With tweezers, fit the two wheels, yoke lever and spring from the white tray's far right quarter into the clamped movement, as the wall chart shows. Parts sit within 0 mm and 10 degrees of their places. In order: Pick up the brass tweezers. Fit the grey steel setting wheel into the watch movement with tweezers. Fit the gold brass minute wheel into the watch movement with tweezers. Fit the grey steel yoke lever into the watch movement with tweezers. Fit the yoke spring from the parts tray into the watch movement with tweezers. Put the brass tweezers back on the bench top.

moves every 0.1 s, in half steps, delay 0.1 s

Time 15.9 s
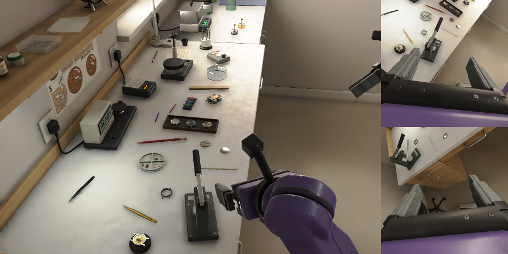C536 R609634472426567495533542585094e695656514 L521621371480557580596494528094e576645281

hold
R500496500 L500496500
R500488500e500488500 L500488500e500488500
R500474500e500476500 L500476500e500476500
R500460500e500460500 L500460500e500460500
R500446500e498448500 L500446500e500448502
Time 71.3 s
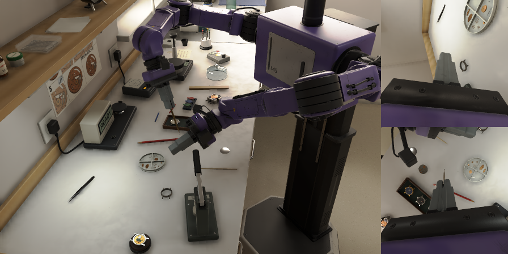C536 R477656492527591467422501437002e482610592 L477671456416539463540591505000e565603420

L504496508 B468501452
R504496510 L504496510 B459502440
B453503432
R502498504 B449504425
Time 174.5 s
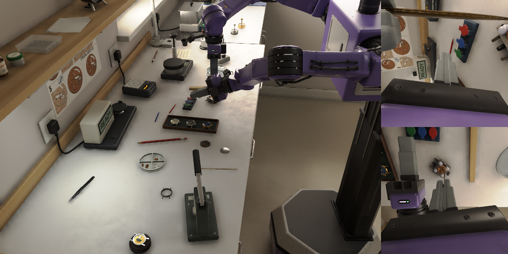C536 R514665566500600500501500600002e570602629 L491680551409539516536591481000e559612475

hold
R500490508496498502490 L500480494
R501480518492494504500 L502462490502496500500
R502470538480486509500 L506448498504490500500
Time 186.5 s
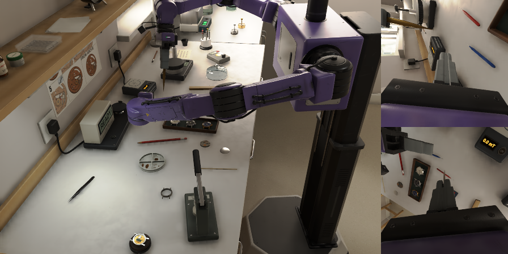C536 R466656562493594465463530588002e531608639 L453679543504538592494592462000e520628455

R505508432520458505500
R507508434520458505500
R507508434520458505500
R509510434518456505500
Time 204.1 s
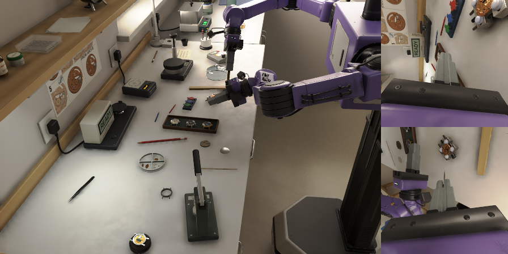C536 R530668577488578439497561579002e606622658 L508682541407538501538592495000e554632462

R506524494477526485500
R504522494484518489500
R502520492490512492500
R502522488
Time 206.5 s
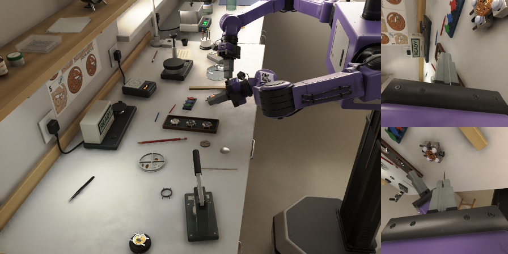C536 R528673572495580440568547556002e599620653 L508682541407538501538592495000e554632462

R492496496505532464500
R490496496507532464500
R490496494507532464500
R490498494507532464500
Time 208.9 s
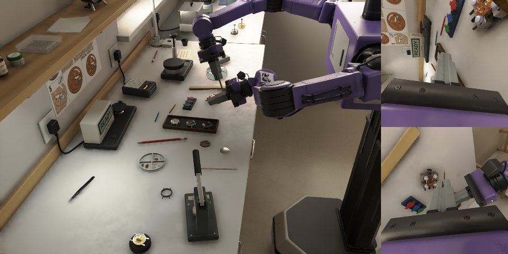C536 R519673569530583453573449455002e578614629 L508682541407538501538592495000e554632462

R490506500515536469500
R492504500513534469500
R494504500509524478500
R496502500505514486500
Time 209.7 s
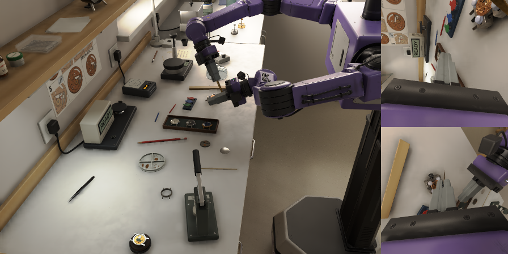C536 R517674569536581454550441436002e575615624 L508682541407538501538592495000e554632462

hold
R500502500
R500506500
hold
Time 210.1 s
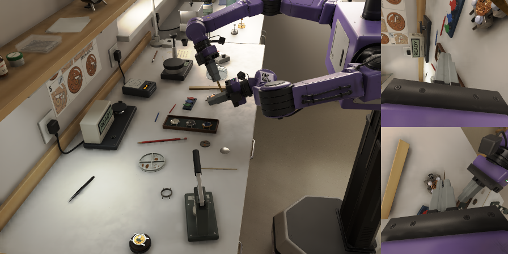C536 R518675569536581454550441436002e575615624 L508682541407538501538592495000e554632461

hold
hold
hold
hold
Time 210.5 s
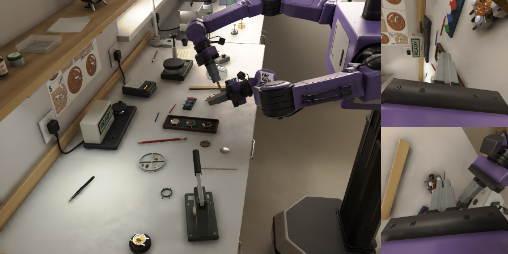C536 R517675569536581454550441436002e575615624 L508682541407538501538592495000e554632461

hold
hold
R500500500
R500502500
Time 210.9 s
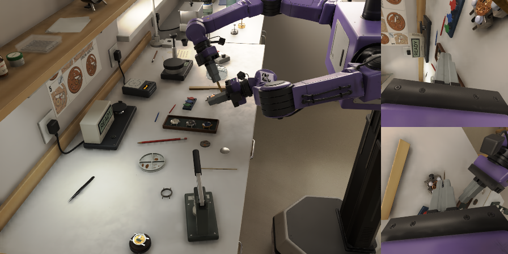C536 R518675569536581454550441436002e575615624 L508682541407538501538592495000e554632461

hold
hold
hold
hold
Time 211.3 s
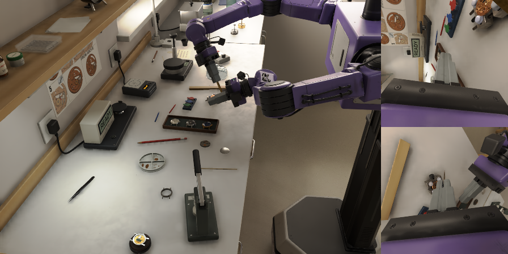C536 R517676569536581454550441436002e575615624 L508682541407538501538592495000e554632461

hold
hold
hold
R500500500
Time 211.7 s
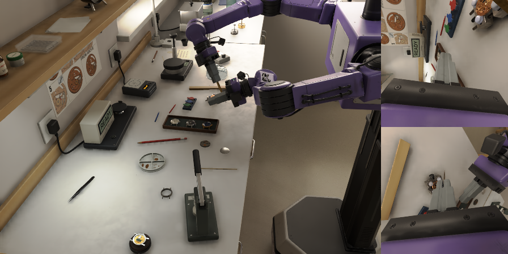C536 R517676569536581454550441436002e575615624 L508682541407538501538592495000e554632461

R500502500
hold
hold
hold
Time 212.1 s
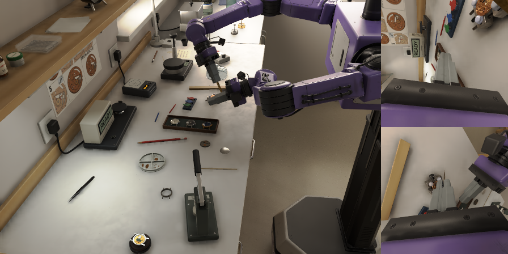C536 R517676569536581454550441436002e575616624 L508682541407538501538592495000e554632461

hold
hold
hold
hold
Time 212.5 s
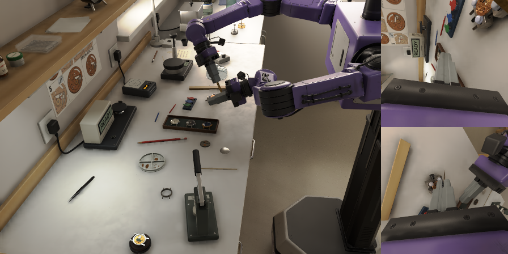C536 R517676569536581454550441436002e575616624 L508682541407538501538592495000e554632461

hold
R500502500
hold
hold
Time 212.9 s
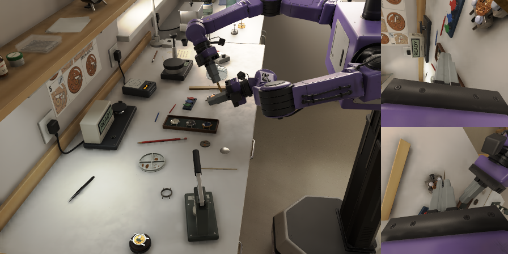C536 R517676569536581453550441436002e575616624 L508682541407538501538592495000e554632461

hold
hold
hold
hold
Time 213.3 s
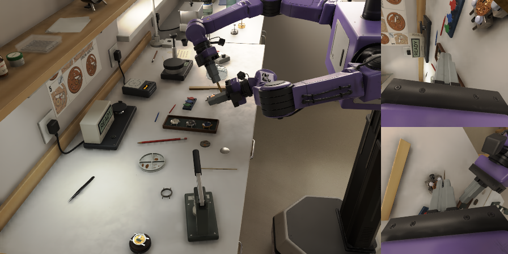C536 R517676569536581453550441436002e575616624 L508682541407538501538592495000e554632461

hold
R500500500500500500508
R500498500
hold
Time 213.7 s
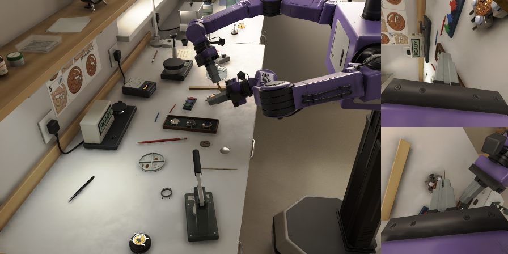C536 R517676569536581453550441436002e575616624 L508682541407538501538592495000e554632461

hold
hold
hold
hold
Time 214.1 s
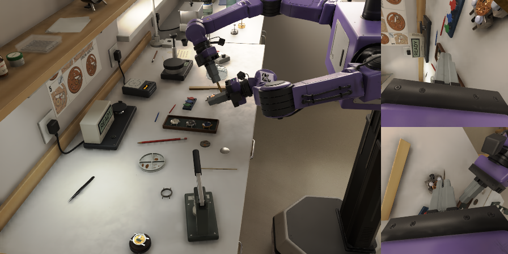C536 R517676569536581453550441436002e575616624 L508682541407538501538592495000e554632461

hold
hold
hold
hold
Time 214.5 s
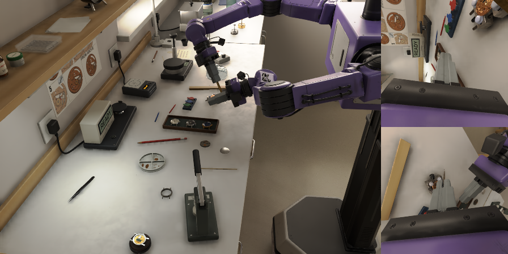C536 R517676569536581453550441436002e575616624 L508682541407538501538592495000e554632461

R500496502500500500509
R498494502
R498492502502496504500
R500490498504492508500
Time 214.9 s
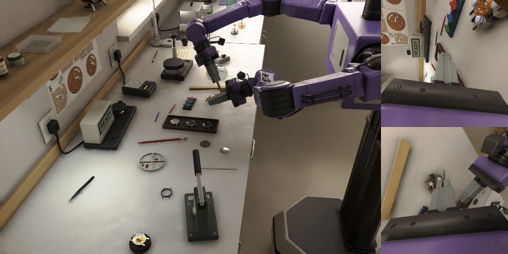C536 R517675570536581453550441436002e575615624 L508682541407538501538592495000e554632461

R504490492508488512500
R505488486513484515500
R507488480517478521500
R509486478519472527500
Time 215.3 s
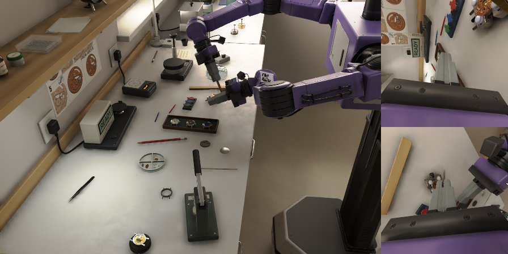C536 R517674568534585459557447437002e575612624 L508682541407538501538592495000e554632461

R513488473521468529500
R515488473523466531500
R515488473523468531500
R515490475521470529500
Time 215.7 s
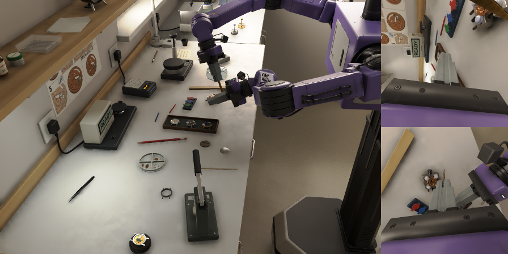C536 R519672565526593474574464443002e575606623 L508682541407538501538592495000e554632462

R515492477519472525500
R515494479517474525500
R517496479517474523500
R517496479517474525500
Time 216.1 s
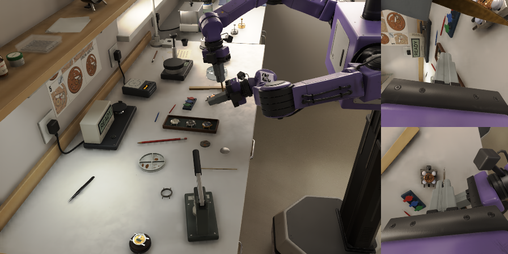C536 R521671562516598486585479451002e576602622 L508682541407538501538592495000e554632462

R519498481519474523500
R517498481517476523500
R514500487513482517500
hold
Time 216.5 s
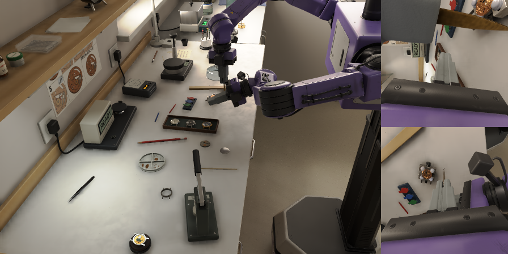C536 R524671558503600498593496463002e577597620 L508682541407538501538592495000e554632462

hold
hold
hold
hold
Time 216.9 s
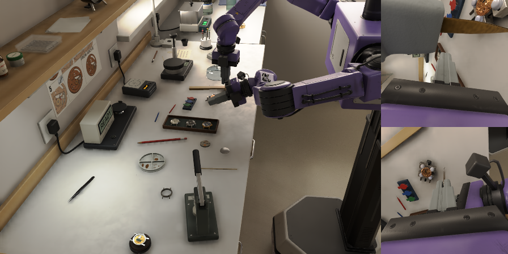C536 R525671558500600500594500466002e577597620 L508682541407538501538592495000e554632461

hold
R500500500
R500502500
hold
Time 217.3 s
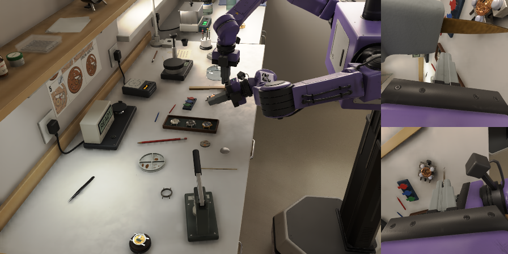C536 R525671558500600500594500466002e577597620 L508682541407538501538592495000e554632461

R500502500
hold
hold
hold
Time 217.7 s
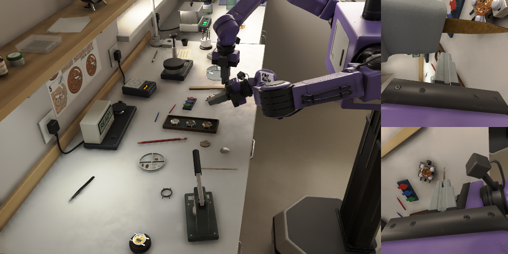C536 R525671558500600500594500466002e577597620 L508682541407538501538592495000e554632461

hold
hold
hold
hold
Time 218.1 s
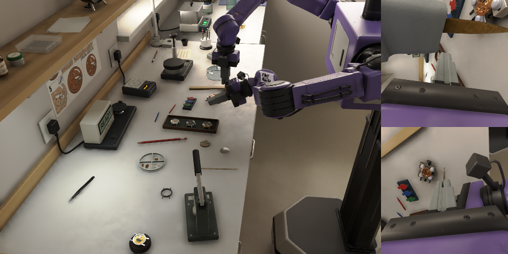C536 R525671558500600500594500466002e577597620 L508682541407538501538592495000e554632461

R500500502
R500502502
hold
hold
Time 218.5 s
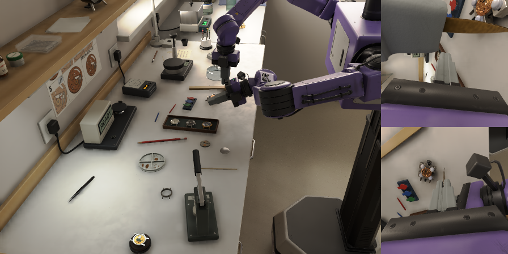C536 R525671558500600500594500466002e577597620 L508682541407538501538592495000e554632461

hold
hold
hold
hold
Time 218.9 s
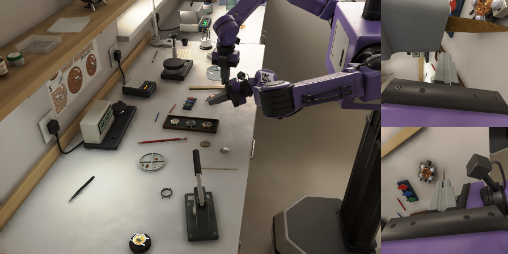C536 R525671558500600500594500466002e577597621 L508682541407538501538592495000e554632461

hold
R500500500
R500502500
hold
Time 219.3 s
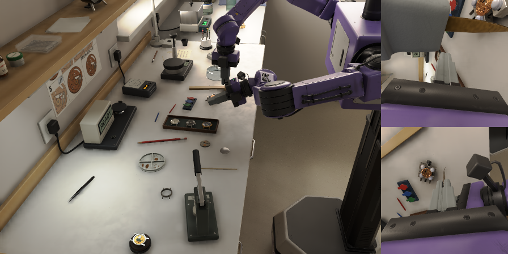C536 R525671558500600500594500466002e577597621 L508682541407538501538592495000e554632461

hold
hold
hold
hold
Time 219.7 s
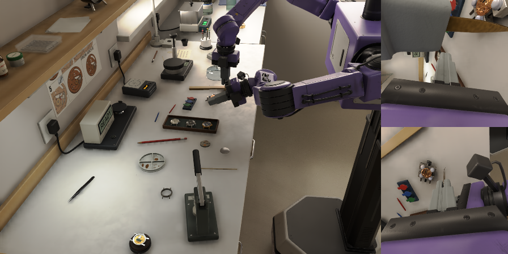C536 R525672558500600500594500466002e577597621 L508682541407538501538592495000e554632461

hold
hold
R500500500500500500490
hold
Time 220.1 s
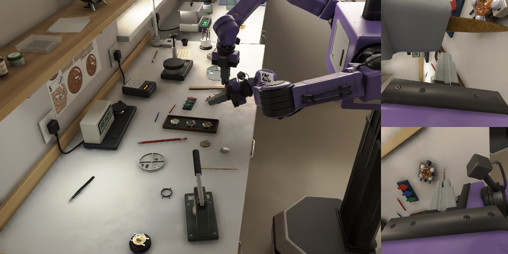C536 R525672558500600500594500466002e577597621 L508682541407538501538592495000e554632461

hold
hold
hold
hold
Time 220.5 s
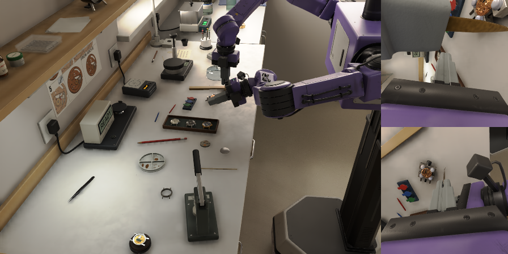C536 R525672558500600500594500466002e577597621 L508682541407538501538592495000e554632461

hold
hold
hold
hold
